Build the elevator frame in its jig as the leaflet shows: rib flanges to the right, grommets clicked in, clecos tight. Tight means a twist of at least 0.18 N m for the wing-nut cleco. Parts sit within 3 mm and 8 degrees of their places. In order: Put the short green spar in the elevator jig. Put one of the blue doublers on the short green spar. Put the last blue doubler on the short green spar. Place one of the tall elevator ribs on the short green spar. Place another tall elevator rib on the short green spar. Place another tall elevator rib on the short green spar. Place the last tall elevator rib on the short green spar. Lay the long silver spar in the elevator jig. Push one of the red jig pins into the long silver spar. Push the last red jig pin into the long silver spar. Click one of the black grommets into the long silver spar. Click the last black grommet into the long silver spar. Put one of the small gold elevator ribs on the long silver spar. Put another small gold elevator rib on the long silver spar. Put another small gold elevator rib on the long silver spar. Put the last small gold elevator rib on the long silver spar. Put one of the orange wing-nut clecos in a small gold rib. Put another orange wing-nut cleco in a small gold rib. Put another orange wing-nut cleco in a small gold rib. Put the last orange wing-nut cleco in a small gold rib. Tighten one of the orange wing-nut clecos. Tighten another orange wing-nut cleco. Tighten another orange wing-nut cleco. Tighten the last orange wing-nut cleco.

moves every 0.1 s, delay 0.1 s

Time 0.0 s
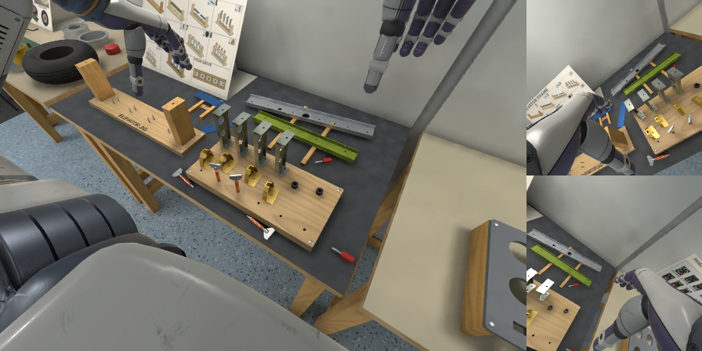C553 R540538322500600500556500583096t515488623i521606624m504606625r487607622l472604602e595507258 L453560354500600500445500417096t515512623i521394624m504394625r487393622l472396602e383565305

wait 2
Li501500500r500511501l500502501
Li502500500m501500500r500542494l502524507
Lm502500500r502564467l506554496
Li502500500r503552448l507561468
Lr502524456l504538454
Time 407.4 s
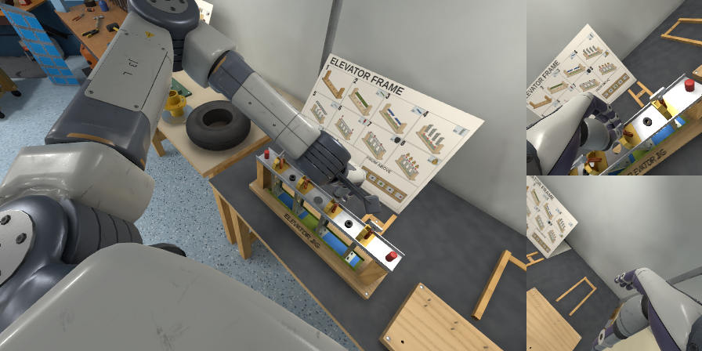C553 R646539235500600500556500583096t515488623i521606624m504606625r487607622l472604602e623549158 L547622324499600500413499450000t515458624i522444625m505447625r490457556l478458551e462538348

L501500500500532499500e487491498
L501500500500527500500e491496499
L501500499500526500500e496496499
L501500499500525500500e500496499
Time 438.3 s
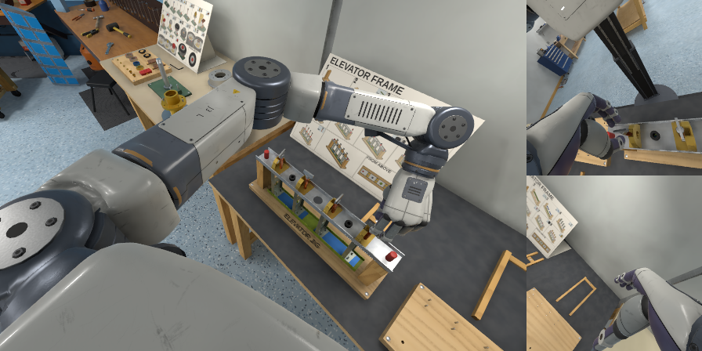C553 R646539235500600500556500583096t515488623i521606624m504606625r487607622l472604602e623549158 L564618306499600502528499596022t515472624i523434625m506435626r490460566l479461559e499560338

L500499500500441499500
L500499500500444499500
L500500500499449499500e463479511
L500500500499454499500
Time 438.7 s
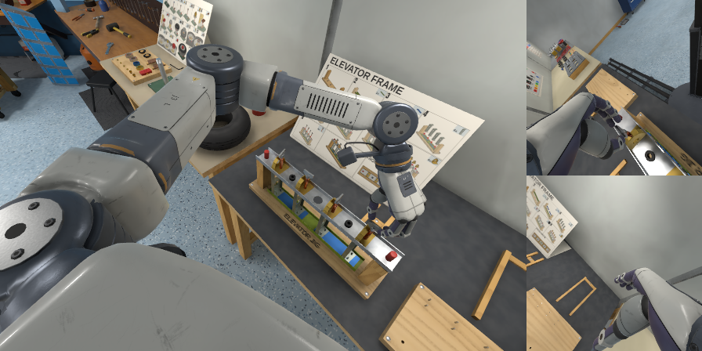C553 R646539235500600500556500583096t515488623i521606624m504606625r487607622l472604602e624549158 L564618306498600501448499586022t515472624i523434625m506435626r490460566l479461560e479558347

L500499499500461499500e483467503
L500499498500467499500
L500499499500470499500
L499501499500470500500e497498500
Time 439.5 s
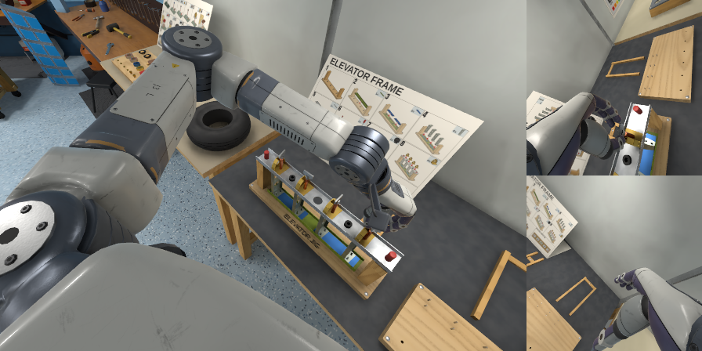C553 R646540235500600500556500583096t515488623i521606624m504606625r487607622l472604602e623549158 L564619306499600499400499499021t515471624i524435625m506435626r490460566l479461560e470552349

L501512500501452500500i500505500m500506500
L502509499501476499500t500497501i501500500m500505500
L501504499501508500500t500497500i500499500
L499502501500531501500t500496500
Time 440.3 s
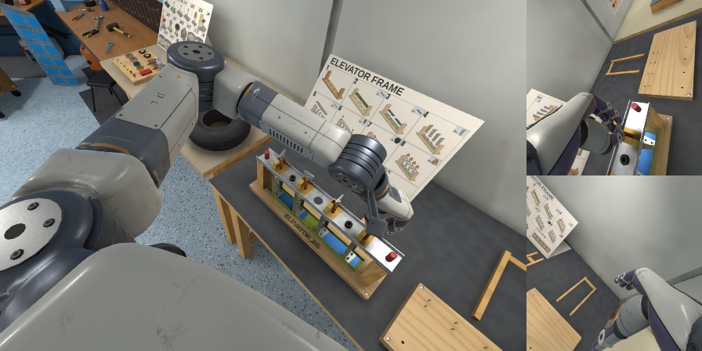C553 R646539235500600500556500583096t515488623i521606624m504606625r487607622l472604602e624549158 L564622305499600500401499512005t516463624i524438626m506447624r490460565l479461559e470558349

L501500501499532500500t502477489i497517493m499512493r500500497l501499497
L500500502499531500500t500480491i498512495r500500497
L500500501499533500500t499486495i498509497m500507497r500500497l501500498
L500500500499535500500t498491497i499506498m502504498r500500497l500500498
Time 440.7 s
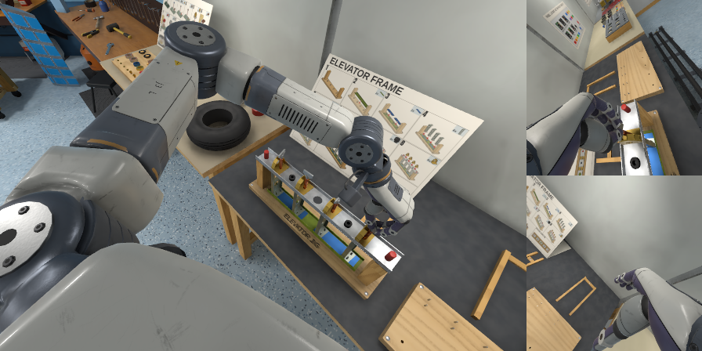C553 R646539235500600500556500583096t515488623i521606624m504606625r487607622l472604602e623549158 L564622306499600500417499555000t517459623i524443625m504449623r490460561l479460555e471551349

L501500499500540500500l500500498e520522495
L501500500500547500500t498491497m500503499r500499497l500500498
L501500499500553500500t497492497i499506498l500499498e538513488
L500500499500555500500t496493497i499505498m500502499
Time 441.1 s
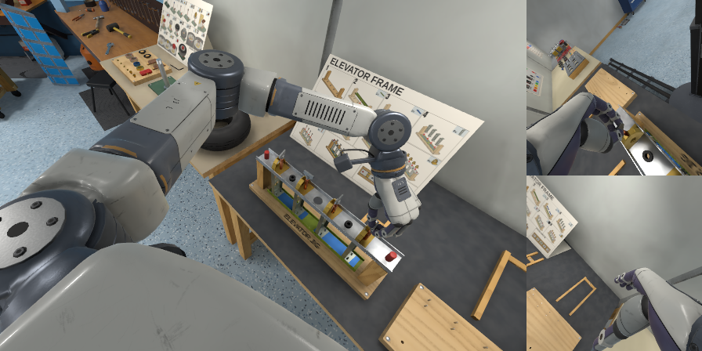C553 R646539235500600500556500583096t515488623i521606624m504606625r487607622l472604602e623549158 L564622306499600500465500594000t517460623i524442625m506449624r490459558l479460553e479561347

L500500500500556500500t496494498r499499498e547503480
L500500500500555500500t496495498i499504499l500499499
L500500500501555500500t496494498r500499499e546495475
L500500500502555501500
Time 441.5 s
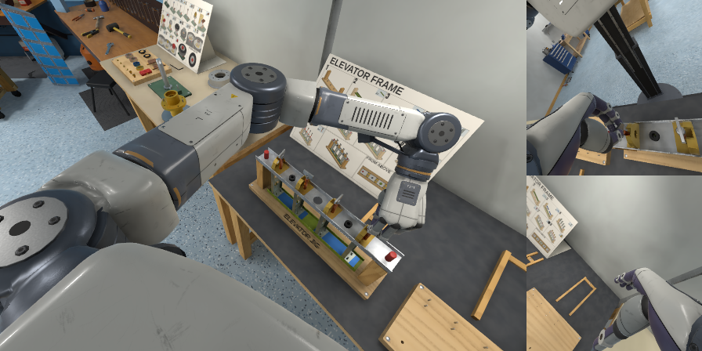C553 R646539235500600500556500583096t515488623i521606624m504606625r487607622l472604602e623549158 L564622306500600499544501590000t517461623i523442625m506449624r490458556l478459551e497563339

L500500501502556501500t498497499i500502499m500501499e536490475
L500500501502555500500t500501500i500500499m500499500l500501501
L500500501502540500500t500503500i500497500m500497500r499500500
L500500501501518500500t499505500i500496500m500495500
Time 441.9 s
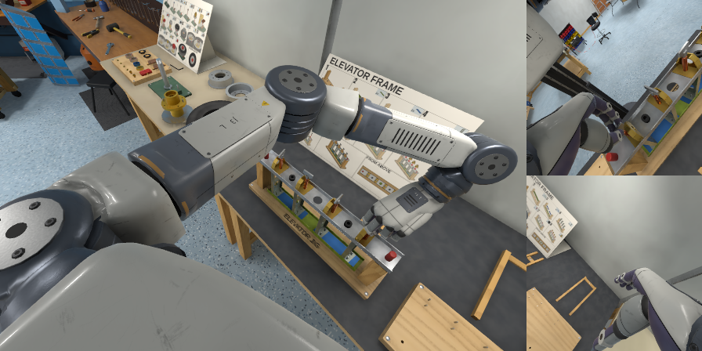C553 R646539235500600500556500583096t515488623i521606624m504606625r487607622l472604602e623549158 L564622306500600500595500533002t518462624i524441625m506448624r490458556l478459552e511560330

Lt498509500i500493500m500489501r500502502l500500502
Lt498509501i500493500m500490501r500501506
Lt498505501i500497500m500492501l501501505
L501500500501500500500r500500504l501500503
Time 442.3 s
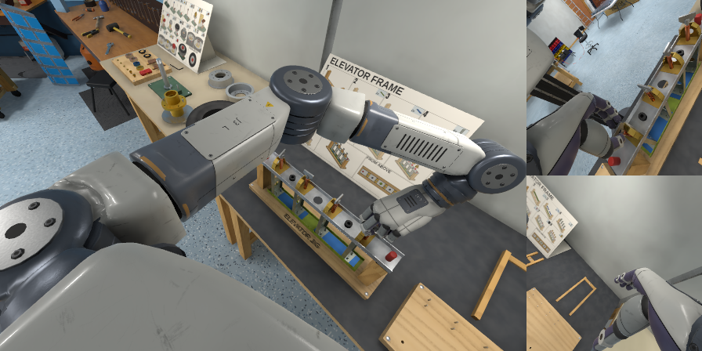C553 R646539235500600500556500583096t515488623i521606624m504606625r487607622l472604602e623549158 L564622306500600500597500525020t516471624i524433625m506437625r490460560l478459554e513559328

L501498499501493500500t499500500i500502500r500500502l500500503
L500493500500472500500i500501500r500500502l500500502e490498509
L500490501500452500500r500500502e480499517
L500492502500444500500r500500502e471504522
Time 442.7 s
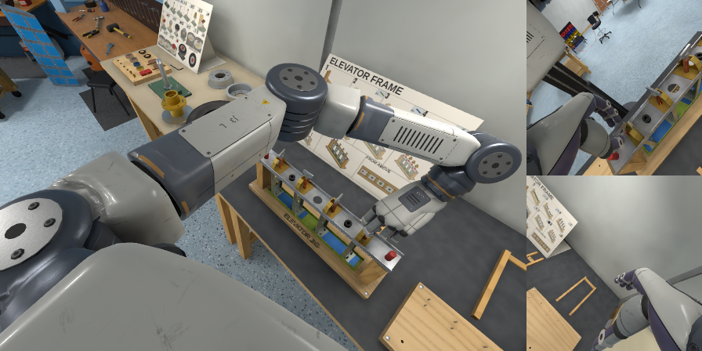C553 R646539235500600500556500583096t515488623i521606624m504606625r487607622l472604602e623549159 L564620306500600501587499550021t515471624i524435625m506435625r490460564l478460558e512559330

L499497501499442500500r500500502l500500501e464507525
L499500500499442500500
L500500500500442500500e452503525
L500500499500442499500l501501501e449497523
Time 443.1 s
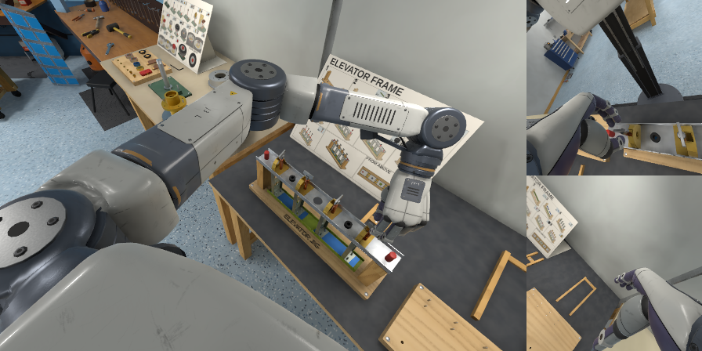C553 R646540235500600500556500583096t515488623i521606624m504606625r487607622l472604602e623550158 L564619306499600501520499598021t515471624i524435625m506435625r490460566l478460559e497561339

L500499500499443499500
L499499500499446499500e457486514
Re499499498 L499499500500449499500e467470509
L500499499500456499500e478464505
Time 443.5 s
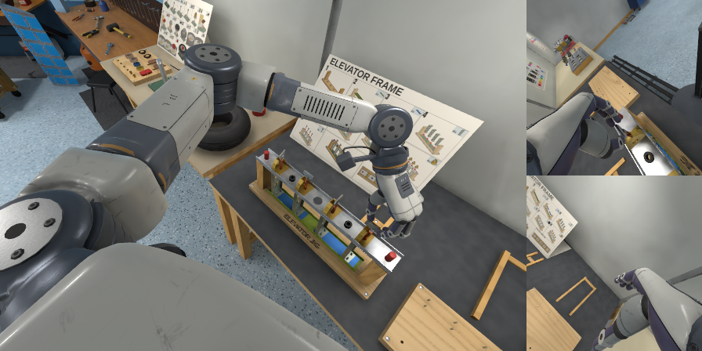C553 R646540235500600500556500583096t515488623i521606624m504606625r487607622l472604602e623550158 L564620306498600500443499582021t515471624i524435625m506435625r490460566l479461560e478559347

L500500499499465498500
L501500499499469499500
L500500499500470500500e495485500
L499500499500469500500e494509502
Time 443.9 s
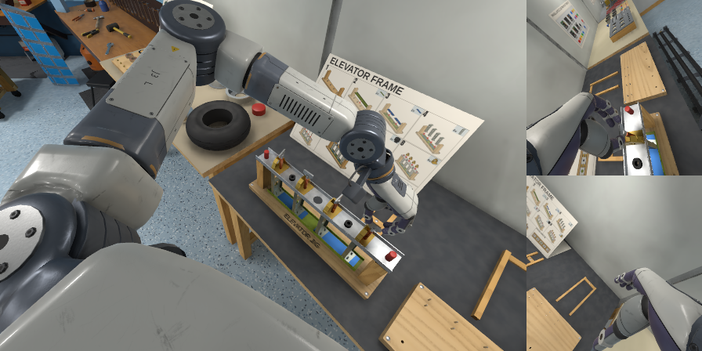C553 R646539235500600500556500583096t515488623i521606624m504606625r487607622l472604602e623549158 L564619306499600499409500542021t515471624i524435625m506435625r490460566l479461560e472544348

L499500499500468500500e492531504
Re501501501 L500499500500468500500e496541502
L501504501501462500500t500495500i500504500m500505500e504553498
L501511502501452500500e517551493
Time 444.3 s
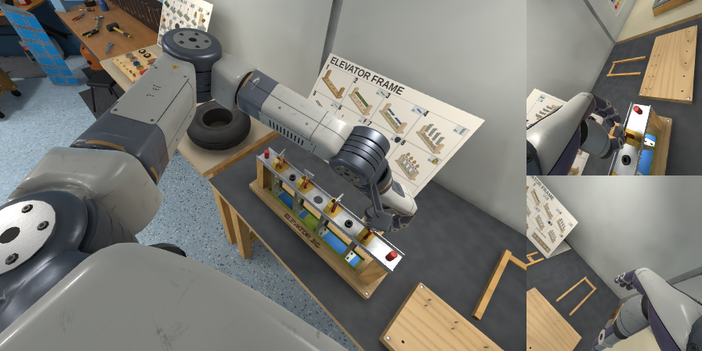C553 R646539235500600500556500583096t515488623i521606624m504606625r487607622l472604602e624549158 L564618306499600499400499497021t515471624i524435625m506435625r490460566l479461560e470553349

L501512500500463499500i500505500m500505500
L502506499500495499500t500496500i500505500m500505500
L501502500501524501500t500496500i500505500m500505500
L498502501501542501500t500496500i500504500e483476506
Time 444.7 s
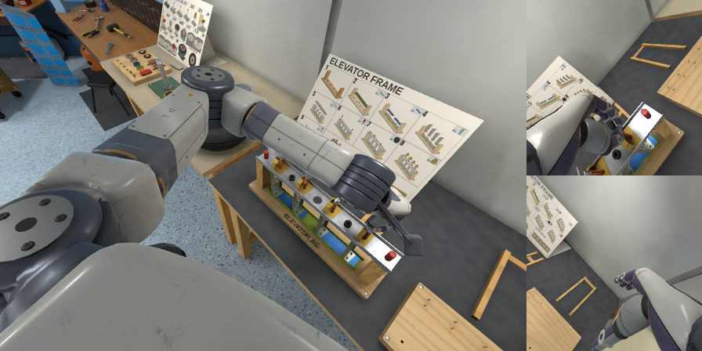C553 R646540235500600500556500583096t515488623i521606624m504606625r487607622l472604602e623550159 L564622306500600499406500467010t515466624i524440626m506442625r490460566l479461560e473568347

L498501500500546501500t501487495i499507497m499505497r500500499l500500499e490458506
Re500501499 L499500501499541500500t503474488i497513494m499510493r500500497l500500497e501452502
L501500501499535499500t503474488i497514494m499510494l501500497e505465499
L502500501499532499500t502479491i498514495m500511495r500500497
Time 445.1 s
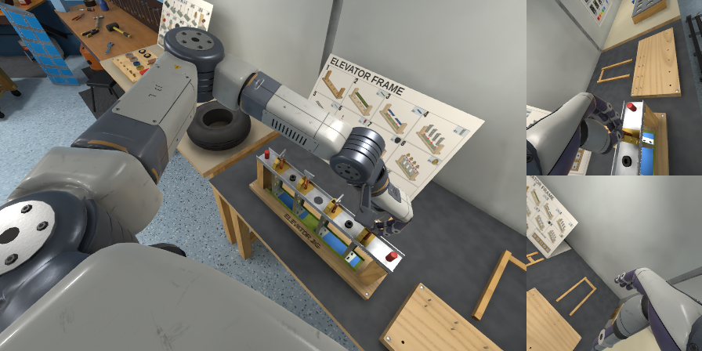C553 R646539235500600500556500583096t515488623i521606624m504606625r487607622l472604602e624550158 L564622306499600500404499527000t516459622i523443625m506445624r490460564l479461558e471553349

L501500501500533500500t501481492m500511495r500500497l501499498
L501500501499534500500t500479490i498514494m499512494l500500498e509517499
L500501500499536500500t500479491i497513495r500500497l500500498
L501501500499542500500t499485494i497509496m499509496r500500497l500500498
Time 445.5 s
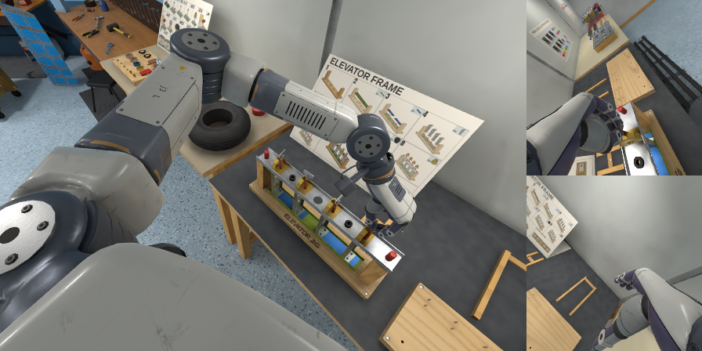C553 R646539235500600500556500583096t515488623i521606624m504606625r487607622l472604602e624549158 L564622306499600500428499569000t517460623i524444625m505447624r490460561l479461555e473553348

L501501500500549500500i497510496m501506497l500499498e534521490
L501501500500553500500t499487495i498509496m501505497r500499497l500499498
L501501499500555501500t498488496i498509497m501504498l500499498e546505482
L501501499500555501500t497489496i498508497m500504498
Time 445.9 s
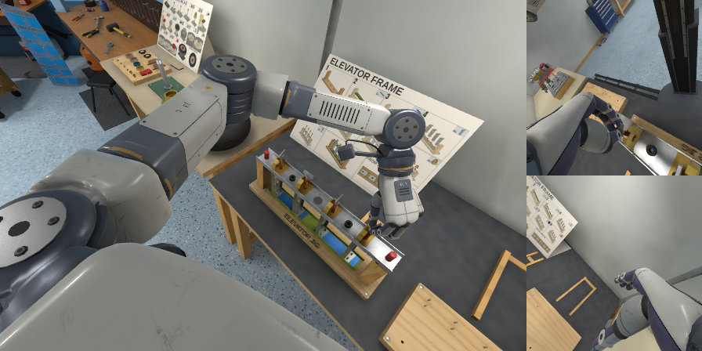C553 R646539235500600500556500583096t515488623i521606624m504606625r487607622l472604602e623550158 L564622306500600500491500600000t517460623i524444625m506447624r490459558l479460552e485562345

L501501500500554501500t496490496r500499499l500499499
L500501500501554501500t496491496i499507497m500503498l500499499e542495475
L501501499501555500500t496493498i499506498m500502499
L501501499501555500500t499497499i500502499m500501499e533491476
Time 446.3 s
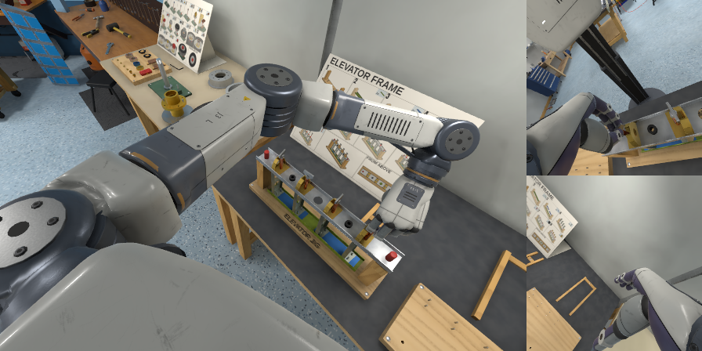C553 R646539235500600500556500583096t515488623i521606624m504606625r487607622l472604602e623549158 L564622306500600500565500576000t517460623i523444625m506447624r490458557l478458551e504562336

L501501499501552501500t500501500i500499500m500499500r500501500l500501501
L501501500502535501500t500503500i500497500m500497500
Lt499505500i500496500m500495500
L500501500501503500500t497510501i500493500m500490501r500500503l500500502
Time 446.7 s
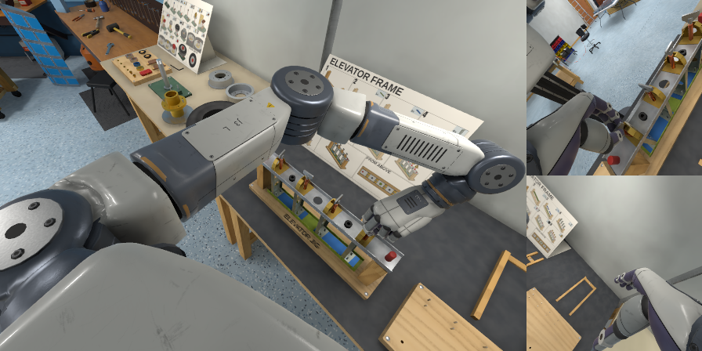C553 R646540235500600500556500583096t515488623i521606624m504606625r487607622l472604602e623550158 L564622306500600500597500526004t518462623i524440625m506445624r490459557l478459552e514559328

Lt497511501i500493500r500501504l501501503
L500500501t498507501i500496500m500494501r500500507
Lt499502501m500497501r500500505l501501505
Li500501500r500500504
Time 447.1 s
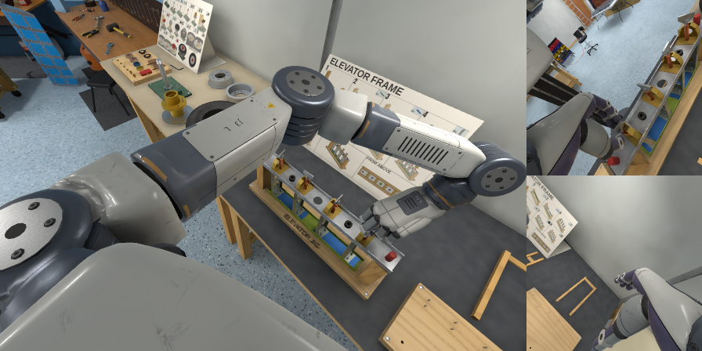C553 R646540235500600500556500583096t515488623i521606624m504606625r487607622l472604602e623550158 L564623306500600501597500525022t515472624i524434625m506436625r490460562l479460555e514559328

Ll500500504
L500499500500497500500r500500502
L499493501500479500500
L499488501500459500500
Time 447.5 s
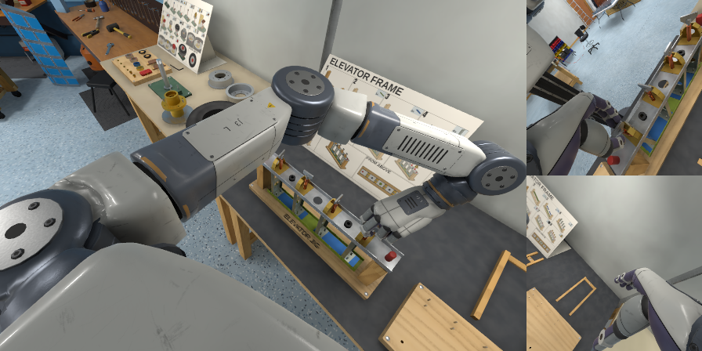C553 R646540235500600500556500583096t515488623i521606624m504606625r487607622l472604602e623550158 L564622306500600501596500530021t515471625i524435625m506435625r490460565l479461559e514559328

L499490501499447500500
L499496501499445499500e464506525
L499499501500444499500e459504526
L499499501500445500500
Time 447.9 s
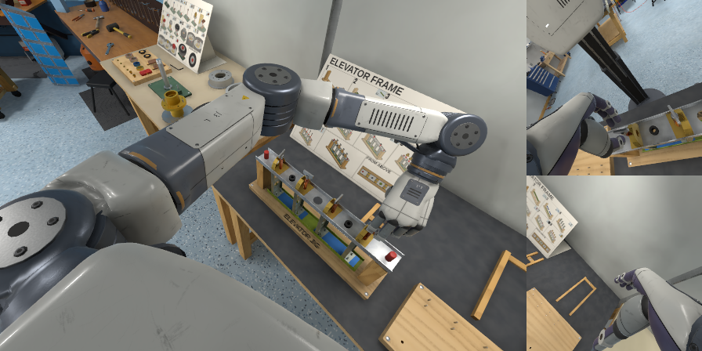C553 R646539235500600500556500583096t515488623i521606624m504606625r487607622l472604602e623549158 L564619306500600501549499587021t515471625i524435625m506435625r490460566l479460559e503561336

L500500500499444500500e453502522
L500500500499444499500
L499499500500445499500e452489517
L499500500500447499500
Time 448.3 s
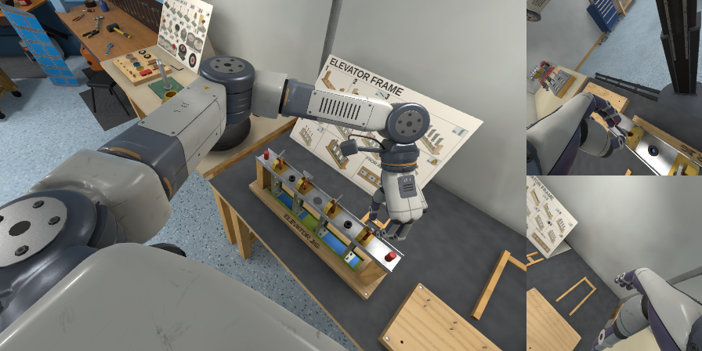C553 R646540235500600500556500583096t515488623i521606624m504606625r487607622l472604602e623550158 L564619306499600500470499595021t515471625i524435625m506435625r490460566l479460559e484562345

L500499500500453499500e471473509
L501499499500461499500
L501500499500466499500e491470501
L500500499500468499500
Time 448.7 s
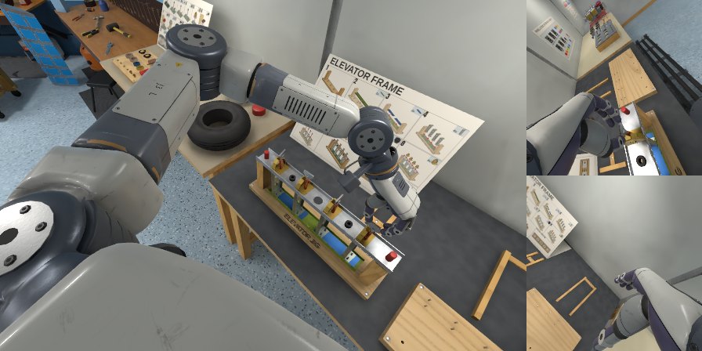C553 R646539235500600500556500583096t515488623i521606624m504606625r487607622l472604602e623549158 L564619306499600500418499557021t515471625i524435625m506435625r490460566l479460559e472552348

L499500499499469499500e495487500
L499500499499469500500e494514502
L499501500499467500500t500494500i500504500m500505500e496535503
L500506501500460500500e501549500
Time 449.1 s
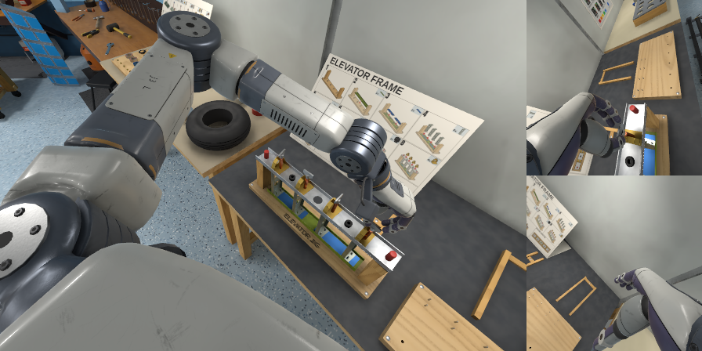C553 R646539235500600500556500583096t515488623i521606624m504606625r487607622l472604602e623549159 L564618306499600499401499515021t515471625i524435625m506435625r490460566l479460559e470547349

L501512501500454500500t500494500i500505500m500506500e513545496
L502510500500474499500t500495500i500499500m500506500
L502504499501505499500t500491497i499504499m500504498
L500502500501527501500t502479491i498511496m500510495r500500497l500500498e491485503
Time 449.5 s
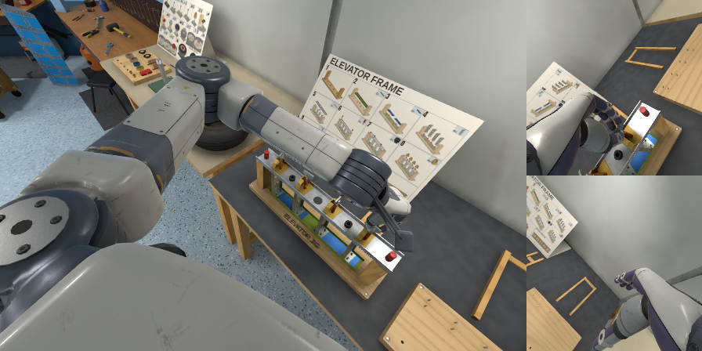C553 R646540235500600500556500583096t515488623i521606624m504606625r487607622l472604602e623550158 L564622306501600498404500472008t515464625i524438625m506442626r490460566l479460559e472564348

L499501500500537501500t503476489i498514495m499510494e493465504
L499501501500540500500t502480492m499509496l501500497e503448500
L500500502500536500500t501481492m499510495r500500497e506458498
L501500502500532500500t501481491i498512496m500510495l501499498
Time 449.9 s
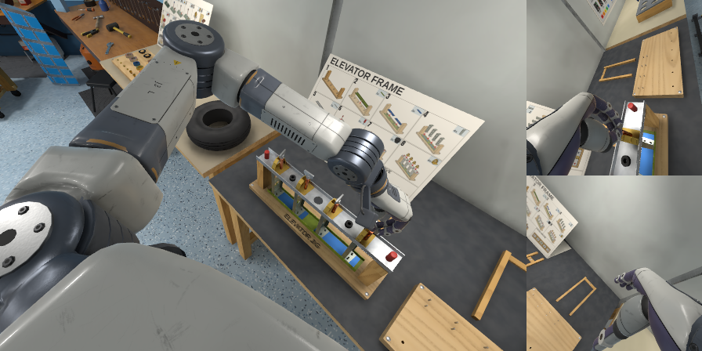C553 R646539235500600500556500583096t515488623i521606624m504606625r487607622l472604602e624549158 L564622306499600500403499524000t516458623i523441624m505445624r491460563l479460557e471551349

L501500500500530500500t501480491m500511495r500500497l500500498e503505500
L500500500500531499500t501479490i498513495m500511494r499500497l500500498e505516500
L500500500499536500500i498512495l500500498
L501500500499541500500t501481492i498511496m500510495r500499497l500499498
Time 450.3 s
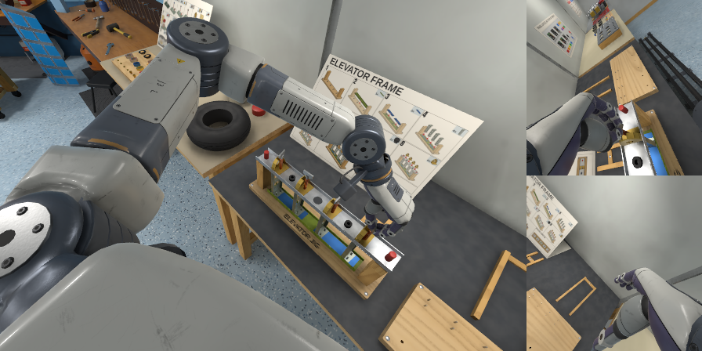C553 R646540235500600500556500583096t515488623i521606624m504606625r487607622l472604602e623550158 L564623306500600500424500565000t516458623i523442625m506445624r490460559l479460554e473550348

L501500500500546500500t500484493i498509497m499509495r500499498l500499498e526524493
L501500500501552500500t499486494i499508497l500499498
L501501499500557500500t499487495i499508497m499508496r500499499e547509483
L501501499500560500500t499488495m500506497l500499499
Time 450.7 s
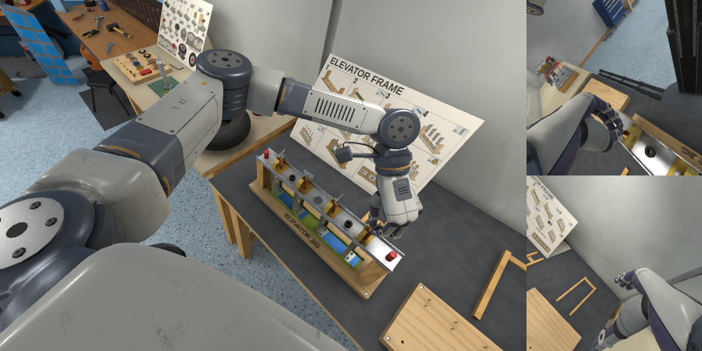C553 R646539235500600500556500583096t515488623i521606624m504606625r487607622l472604602e623549158 L564622306500600500484500599000t516458623i523442625m505446624r490459557l478459552e483560346

L500500500501560500500i499507498r500499499e551499475
L500501499501560501500t498488496m500504498r499499499
L500501499502559501500t499492497i499505498m500503498
L500501500502560500500t500498499i500501499m500501499r500500501
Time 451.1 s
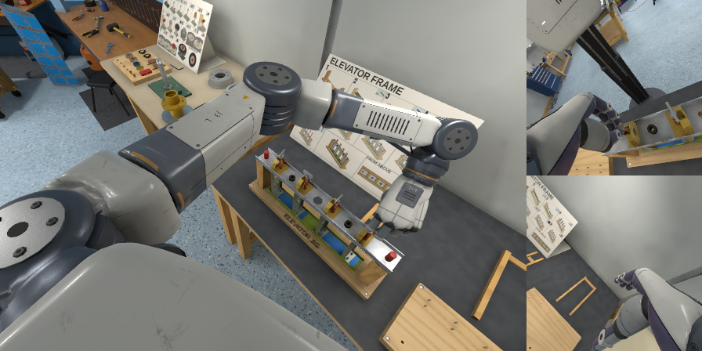C553 R646539235500600500556500583096t515488623i521606624m504606625r487607622l472604602e623549158 L564622306500600499566501575000t516459623i524442625m505447624r490458556l478458551e503561336

L500501500502553500500t500501500i500498500m500498500r501501501
L500500500502531501500t500503500i500497500m500496501
Lt498507500i500494500m500492501l500501501
L500501502501502500500t497510500i500492500m500491501r500501502
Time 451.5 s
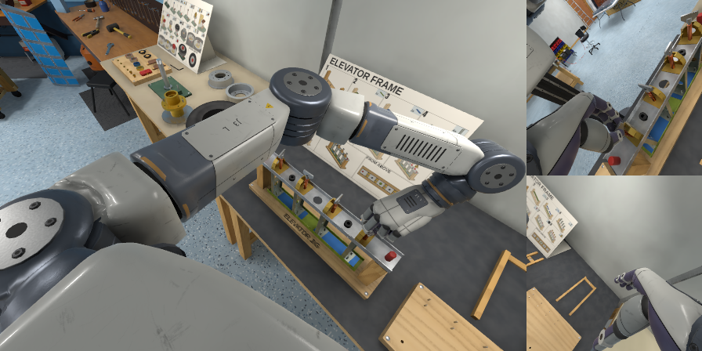C553 R646539235500600500556500583096t515488623i521606624m504606625r487607622l472604602e623550159 L564622306500600500597501525005t518462624i524439625m505444624r491459557l478458551e513560329

Lt497511500r499501506l501503504
Lt498506501i500499500m501495501l501502506
L500498499501493500500t499502501i500502500
L500492499501473500500r500500502l500500503
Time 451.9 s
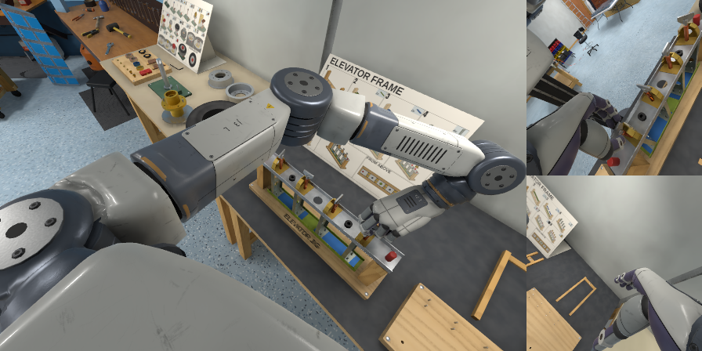C553 R646539235500600500556500583096t515488623i521606624m504606625r487607622l472604602e623549158 L564622306500600500597500525023t515473624i524433625m506436625r490460563l479461556e514560328

L500488500500454499500r500500502l500500502e479493518
L500492502500446499500r500500502e473492522
L500497502500445500500r500500502l500500502
L499499500499445500500
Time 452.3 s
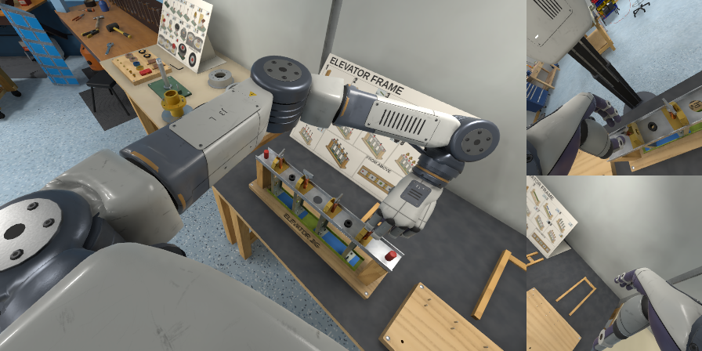C553 R646539235500600500556500583096t515488623i521606624m504606625r487607622l472604602e623550158 L564619306500600501562499579022t515472625i524435625m506435625r490460565l478461559e506558334

L499500499499444499500
L500500500500444499500e450500523
L500500501500445499500
L500500501500445499500
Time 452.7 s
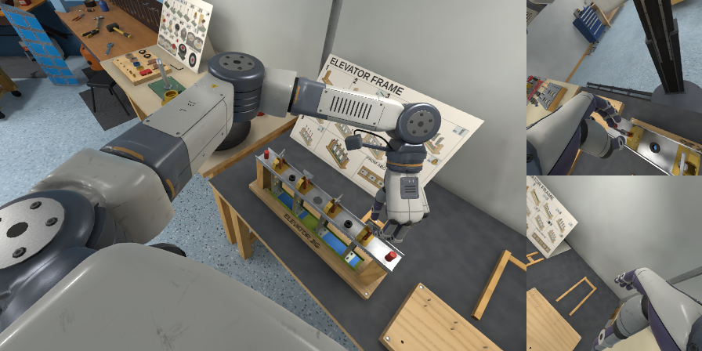C553 R646539235500600500556500583096t515488623i521606624m504606625r487607622l472604602e623549158 L564619306499600501485499599022t515472625i524435625m506435625r490460566l478461560e488560344

L500499500499448499500e462480511
L500499499499455499500
L500499499500462499500
L500501499500466499500
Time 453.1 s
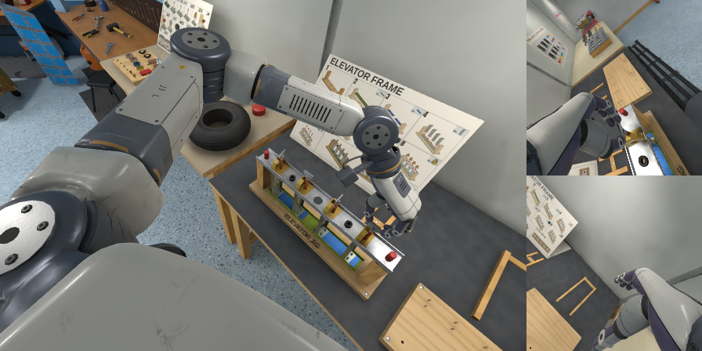C553 R646539235500600500556500583096t515488623i521606624m504606625r487607622l472604602e624550158 L564619306499600500424499565022t515472625i524435625m506435625r490460566l478461560e474553348

L500500500500467499500
L499500499500468500500e497496500
L499500499499469500500e493524503
Re501500500 L500501500500465500500e496543502
